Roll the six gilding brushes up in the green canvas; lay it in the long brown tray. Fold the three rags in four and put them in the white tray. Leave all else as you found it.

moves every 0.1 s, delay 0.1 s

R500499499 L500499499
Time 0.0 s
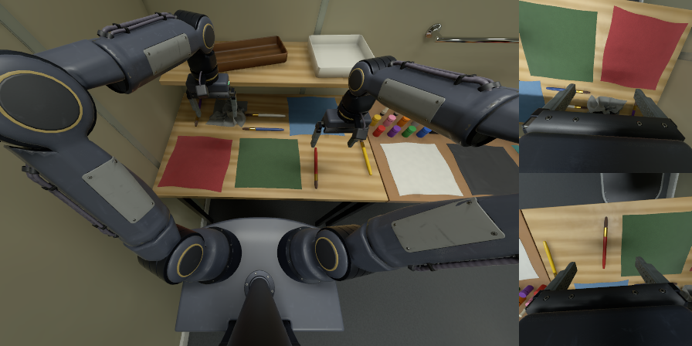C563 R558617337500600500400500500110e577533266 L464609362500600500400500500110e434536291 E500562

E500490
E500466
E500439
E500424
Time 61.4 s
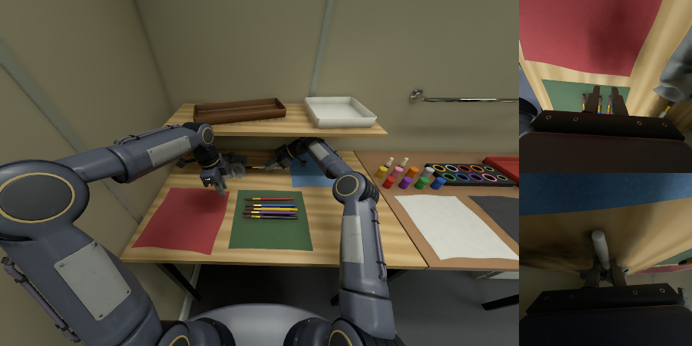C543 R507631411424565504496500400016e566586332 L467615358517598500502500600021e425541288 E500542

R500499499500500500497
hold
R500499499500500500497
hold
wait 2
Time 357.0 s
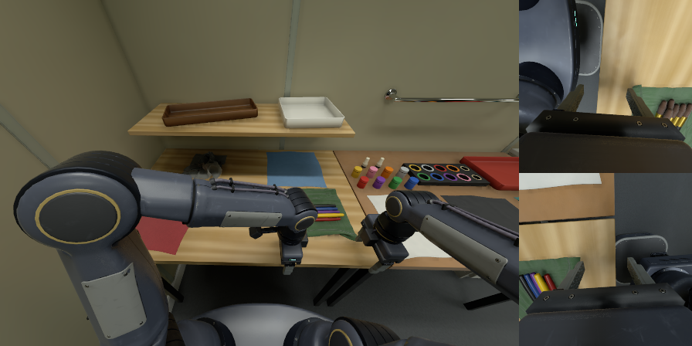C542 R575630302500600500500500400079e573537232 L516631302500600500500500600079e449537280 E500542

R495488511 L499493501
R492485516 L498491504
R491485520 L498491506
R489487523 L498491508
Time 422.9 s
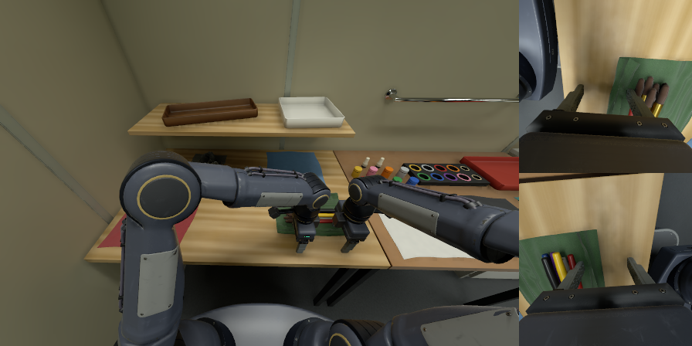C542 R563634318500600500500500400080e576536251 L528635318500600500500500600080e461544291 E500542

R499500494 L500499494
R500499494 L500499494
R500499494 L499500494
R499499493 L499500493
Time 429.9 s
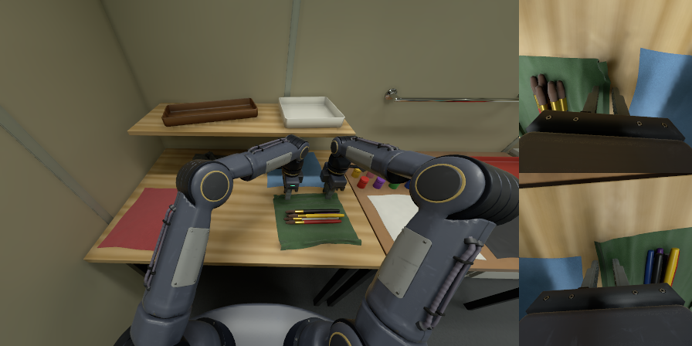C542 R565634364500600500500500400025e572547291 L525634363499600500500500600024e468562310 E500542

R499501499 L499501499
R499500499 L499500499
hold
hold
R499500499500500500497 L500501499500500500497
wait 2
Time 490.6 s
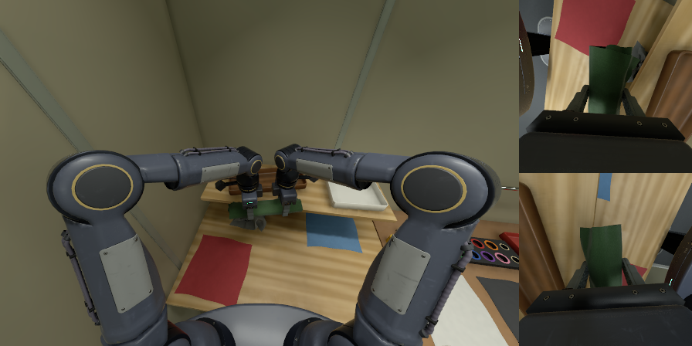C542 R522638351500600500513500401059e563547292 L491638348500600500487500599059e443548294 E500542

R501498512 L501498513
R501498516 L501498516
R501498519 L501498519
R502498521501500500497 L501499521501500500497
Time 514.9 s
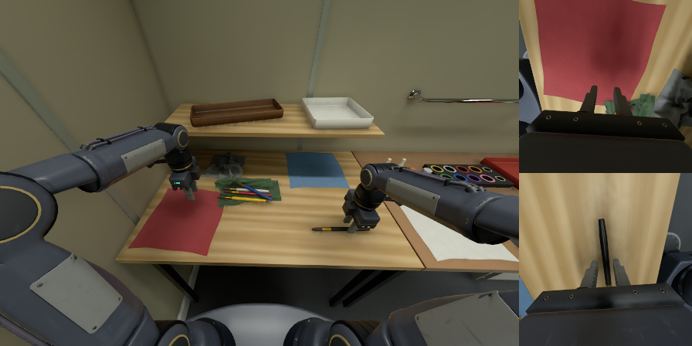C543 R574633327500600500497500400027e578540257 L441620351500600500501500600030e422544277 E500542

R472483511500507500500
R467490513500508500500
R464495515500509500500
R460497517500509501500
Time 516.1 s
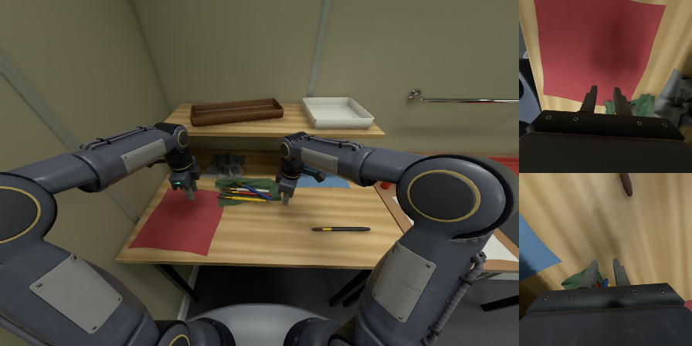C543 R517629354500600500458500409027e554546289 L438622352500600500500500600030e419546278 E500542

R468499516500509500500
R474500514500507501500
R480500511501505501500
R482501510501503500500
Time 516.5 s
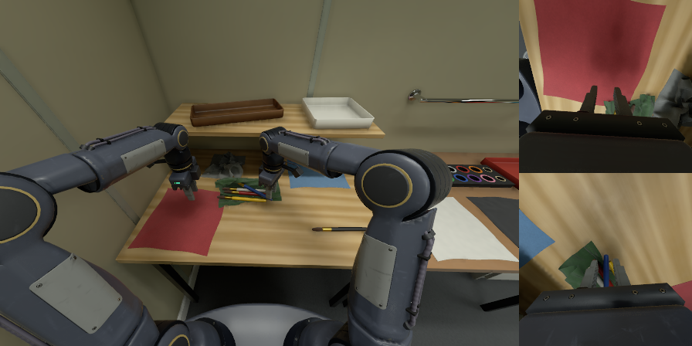C543 R506630360500600500450500414027e547549295 L438622352500600500500500600030e419546278 E500542

R485502509500503500500
R486503509
R488504508500502500500
R489504507501502500500
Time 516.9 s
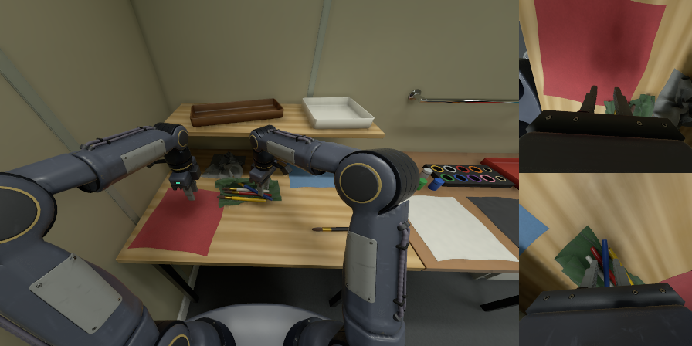C543 R499631364500600500446500416027e541553301 L438622352500600500500500600030e419546278 E500542

R492504505501502500500
R495504503500502501500
R498505502
R499505501
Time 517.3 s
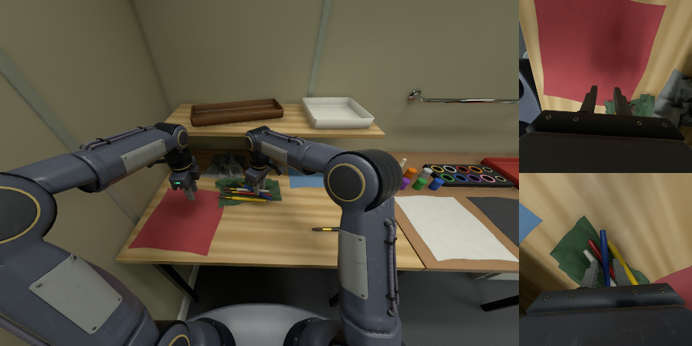C543 R496633366500600500444500417027e538554302 L438622352500600500500500600030e419546278 E500542

R499504500
R499503499
R500503499
hold
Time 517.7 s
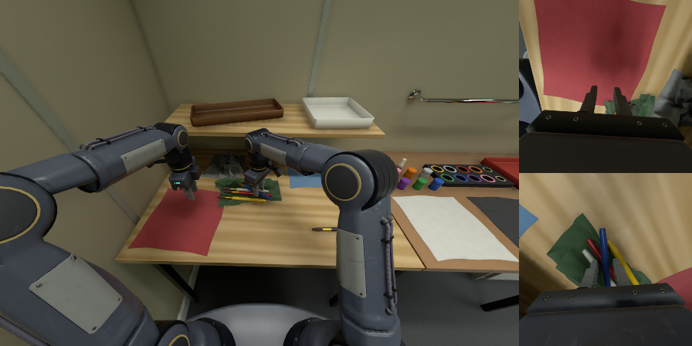C543 R496635366500600500444500417027e538555303 L438622352500600500500500600030e419546278 E500542

R501501500
hold
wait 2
R500500499
R500501499
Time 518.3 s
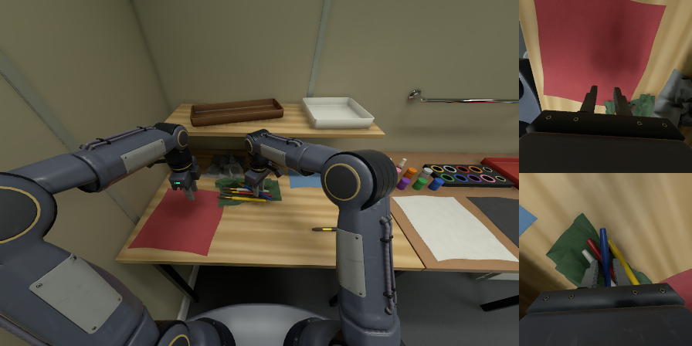C543 R496635367500600500444500417027e538556304 L438622352500600500500500600030e419546278 E500542

R501503499
R501503499
R501503499
hold
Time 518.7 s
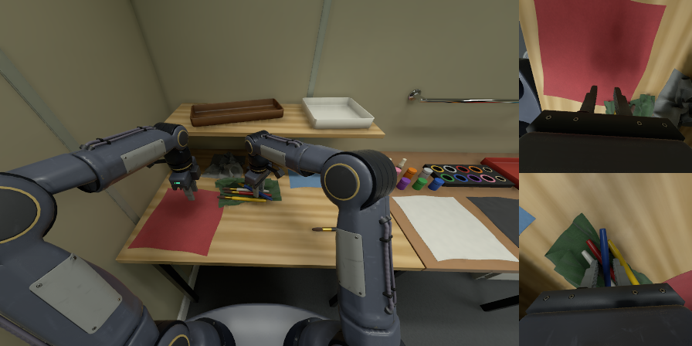C543 R496637367500600500444500417027e538556304 L438622352500600500500500600030e419546278 E500542

hold
hold
R500499499500500500497
hold
hold
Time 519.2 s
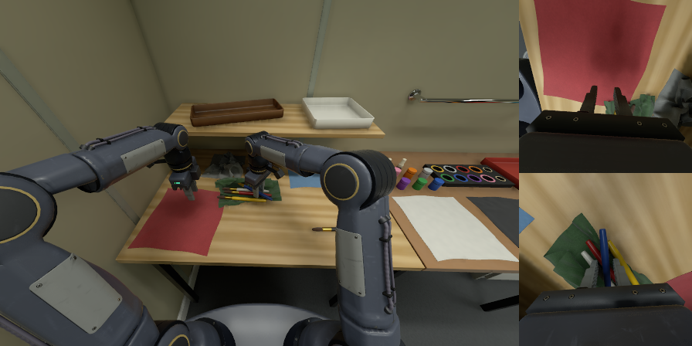C543 R496637367500600500444500417024e538556304 L438622352500600500500500600030e419546278 E500542

R501500499501500500497
hold
R500499499500500500497
hold
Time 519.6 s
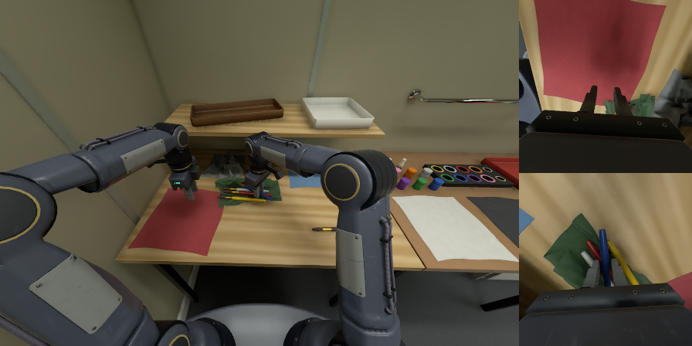C543 R496637367500600500444500417018e538556304 L438622352500600500500500600030e419546278 E500542

R500499499500500500497
R501499499
R501499499500500500497
hold
R501500500500500500497
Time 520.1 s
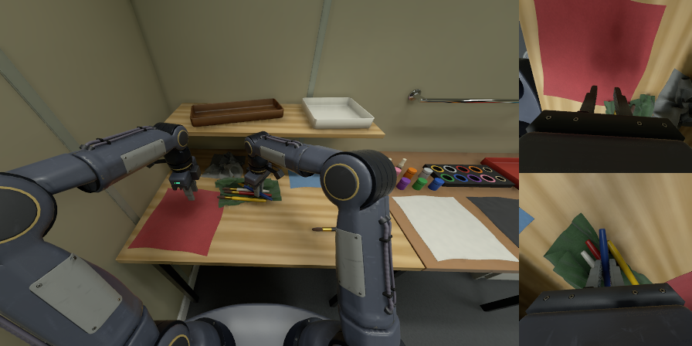C543 R496637366500600500444500417014e538556304 L438622352500600500500500600030e419546278 E500542

hold
hold
hold
hold
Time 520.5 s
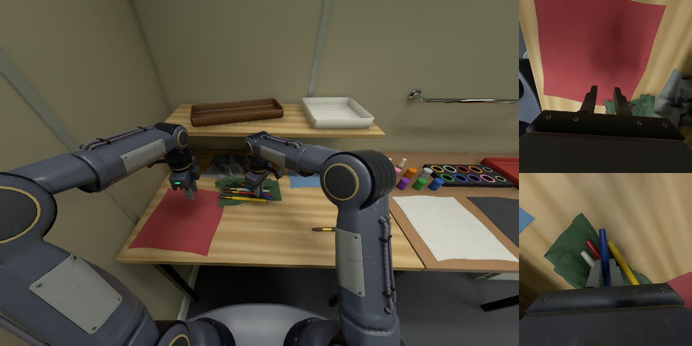C543 R496637367500600500444500417014e538556304 L438622352500600500500500600030e419546278 E500542

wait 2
R501498498500500500496
R502497498
R504496497
R507494495
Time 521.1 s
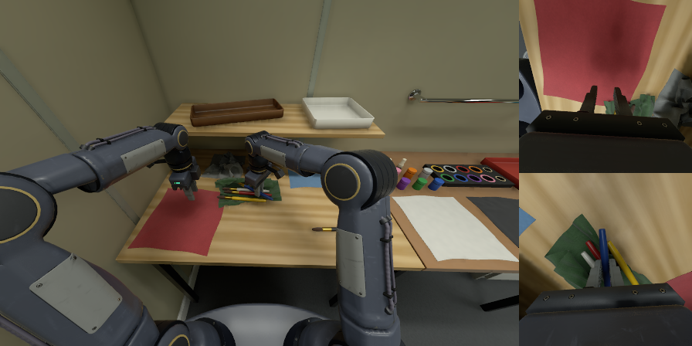C543 R497636366500600500444500417013e538555303 L438622352500600500500500600030e419546278 E500542

R510493492500499500505
R514492489
R518492487500498500500
R523492485500497500500
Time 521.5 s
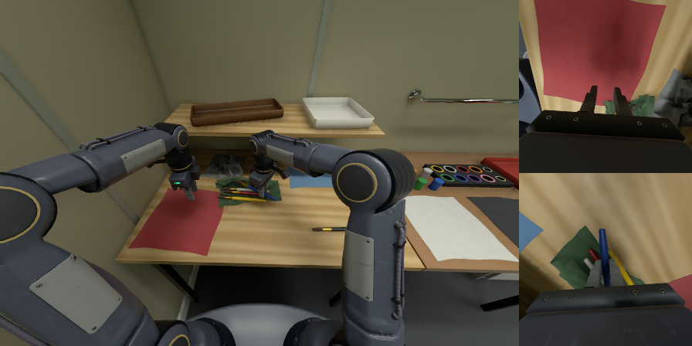C543 R502634362500600500445500416013e543552299 L438622352500600500500500600030e419546278 E500542

R528493484500493500500
R534494483500490500500
R542495481500488500500
R549495480500487500500
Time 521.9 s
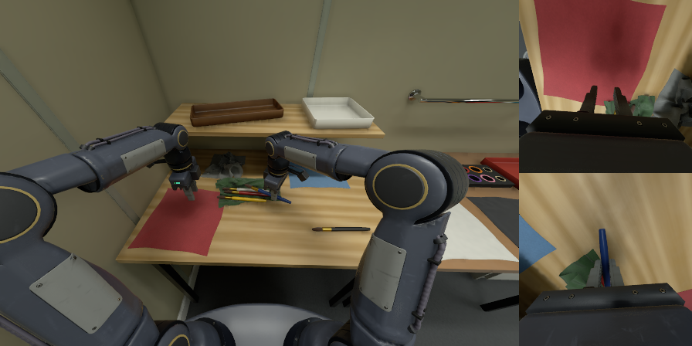C543 R516631355500600500457500410013e554547291 L438622352500600500500500600030e419546278 E500542

R552495480500486500500
R552496481500487499500
R550498483500488499500
R546499485499489500500
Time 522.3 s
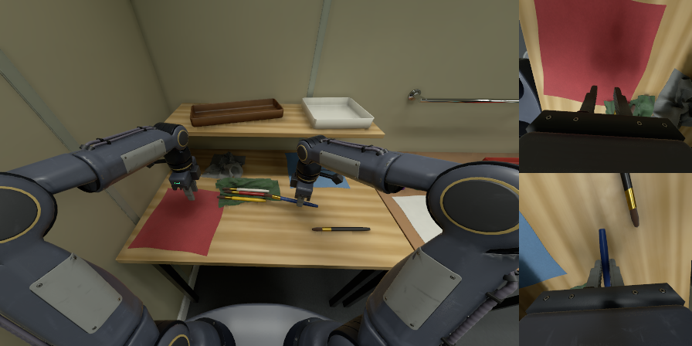C543 R539628346500600501473501404013e567542280 L441620351500600500501500600030e422544277 E500542

R544500485499491500500
R543502485500493500500
R543503486500494499500
R542503487500494499500
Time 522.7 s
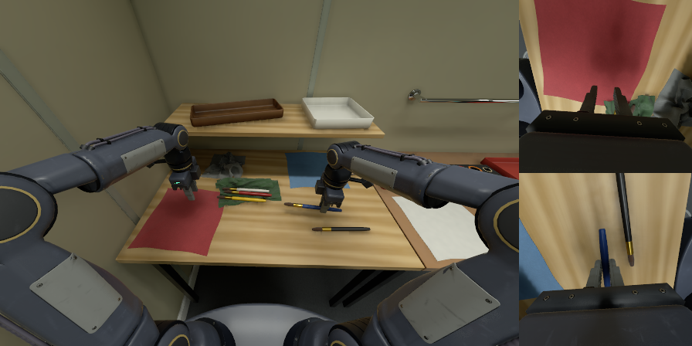C543 R557628340500600500485500401013e574541270 L441620351500600500501500600030e422544277 E500542

R538504489500493500500
R532505490500493500500
R523506493500495500500
R517506496500496500500
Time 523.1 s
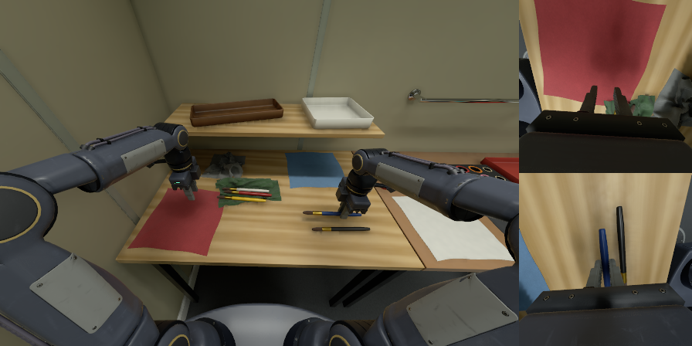C543 R573631335500600500496500400013e577541264 L441620351500600500501500600030e422544277 E500542

R512507498500497499500
R509509498
R506510498501499500500
R504509498
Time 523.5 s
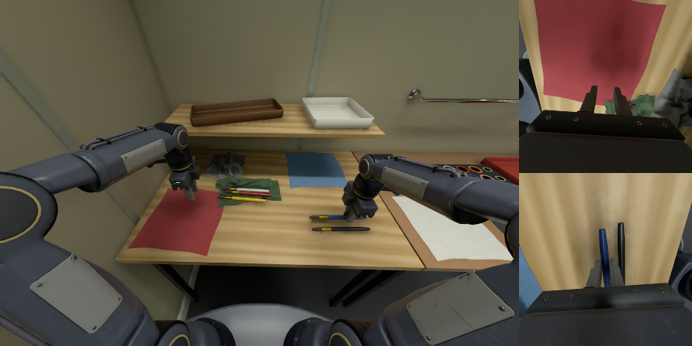C543 R578635335500600500499500400013e578541264 L441620351500600500501500600030e422544277 E500542

R502507499
R501505499
R500504500
R500503500
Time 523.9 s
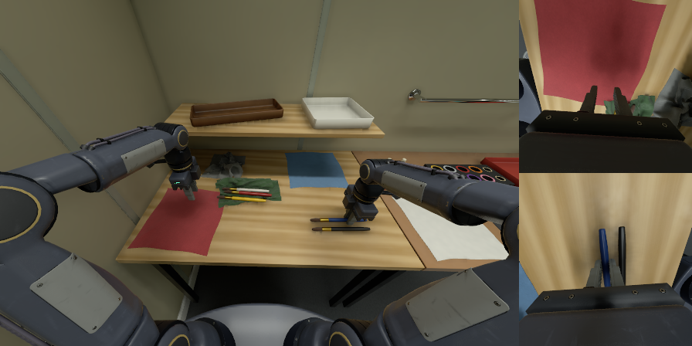C543 R578638335500600500499500400013e578542265 L441620351500600500501500600030e422544277 E500542

R500503499
hold
hold
R500500499
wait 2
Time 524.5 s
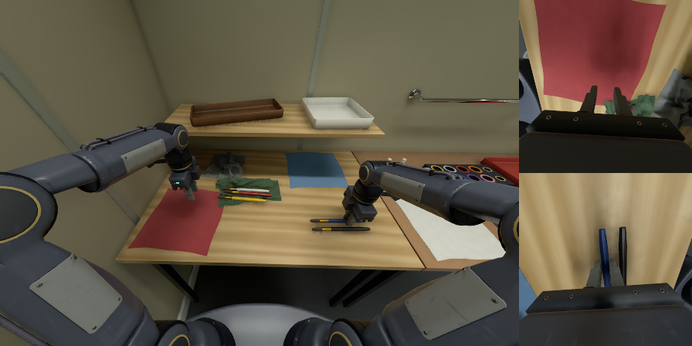C543 R578639335500600500499500400013e578542266 L441620351500600500501500600030e422544277 E500542

hold
R499500499500500500510
R499500499500500500508
hold
R500499500
hold
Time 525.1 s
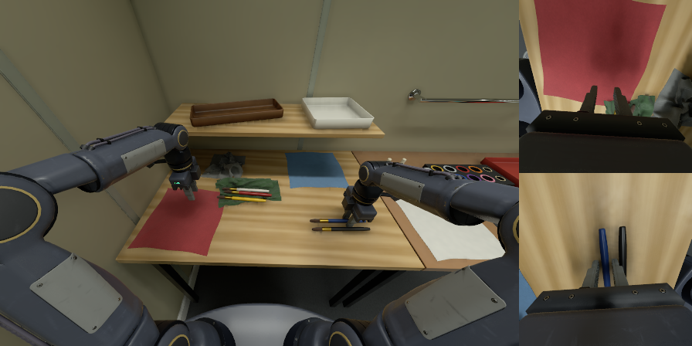C543 R578639335500600500499500400021e578542266 L441620351500600500501500600030e422544277 E500542

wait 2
R500498499
R500496499
R500493499
R500491499
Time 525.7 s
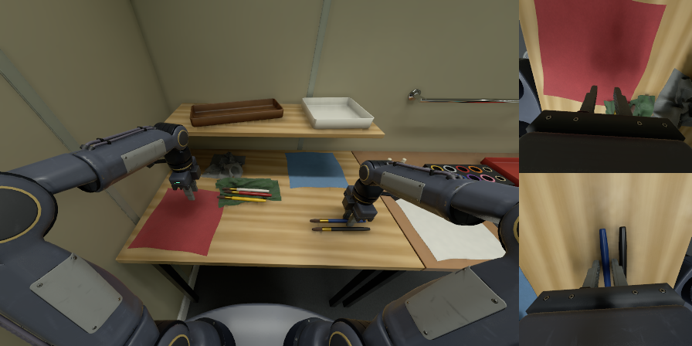C543 R578638335500600500499500400021e578542266 L441620351500600500501500600030e422544277 E500542

R499489499
R493485501
R483481504500501500500
R474483506
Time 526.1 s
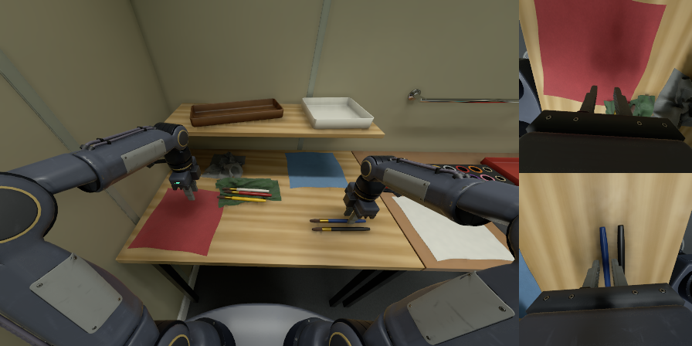C543 R576633335500600500499500400021e578541264 L441620351500600500501500600030e422544277 E500542

R470488508500501500500
R466493509500501500500
R461496510500502500500
R457498511
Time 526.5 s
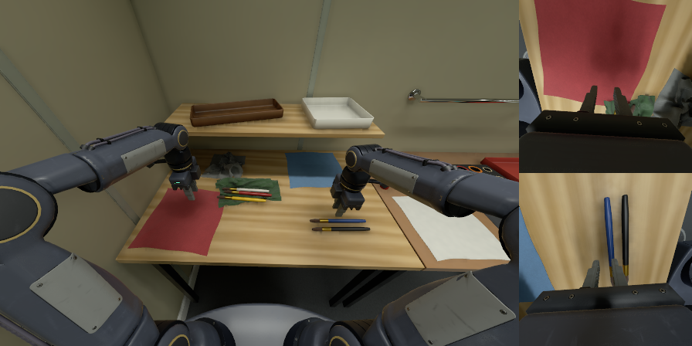C543 R565628338500600500497500400021e576541266 L441620351500600500501500600030e422544277 E500542

R453499512500501500500
R449499513500501500500
R447498513500501500500
R447498513500501500500
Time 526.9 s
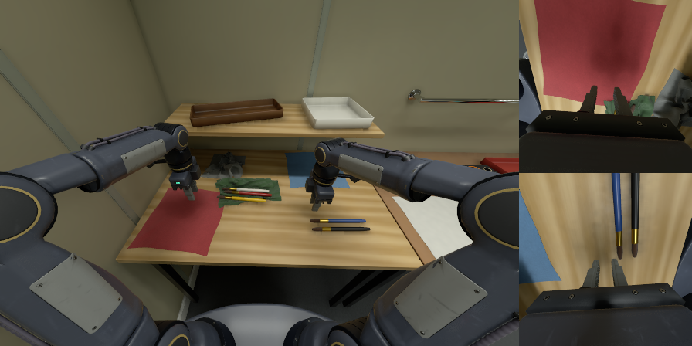C543 R542628345500600500495500400021e569542278 L441620351500600500501500600030e422544277 E500542

R448499513500501501500
R450499513500502501500e472506524
R451499513
R454499511501501500500
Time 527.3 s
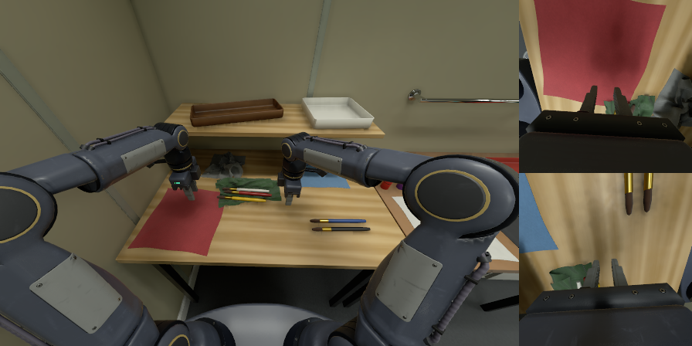C543 R520627351500600499493499400021e558545289 L441620351500600500501500600030e422544276 E500542

R460499510501501500500
R466499508
R472500507500501501500
R478500505
